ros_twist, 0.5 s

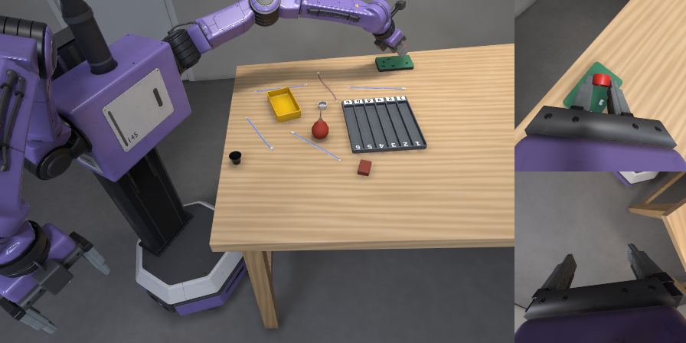R 438 -423 233, 0 0 -100, 0 100 0, 94. L 597 744 58, 32 55 -77, 86 -52 0, 29. Base. Camera 842 -420 719, -43 52 -74, 84 53 -12

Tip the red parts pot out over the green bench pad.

right_twist: {linear: {x: 0.000, y: 0.000, z: 0.000}, angular: {x: 0.00, y: 0.00, z: 0.00}}
right_gripper: {position: 0.094}
left_twist: {linear: {x: -0.005, y: 0.000, z: -0.035}, angular: {x: 0.48, y: -0.28, z: 0.00}}
left_gripper: {position: 0.024}
cmd_vel: {linear: {x: 0.000, y: 0.000}, angular: {z: 0.000}}
